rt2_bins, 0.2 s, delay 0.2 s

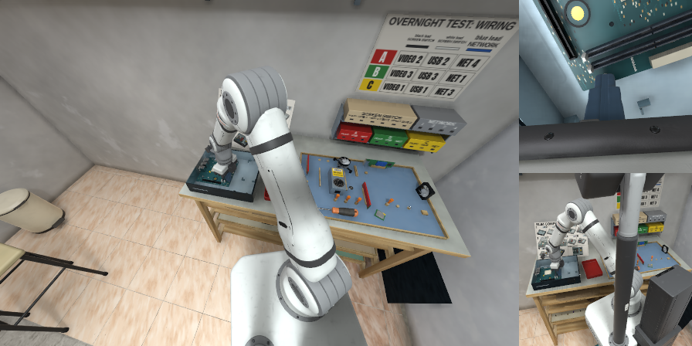R 527 224 888, -1 0 -100, 81 -58 0, 0. Base. Camera 0 141 1536, 64 -8 -76, -12 -99 0

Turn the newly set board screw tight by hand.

0 128 128 128 126 128 47 255 128 128 128
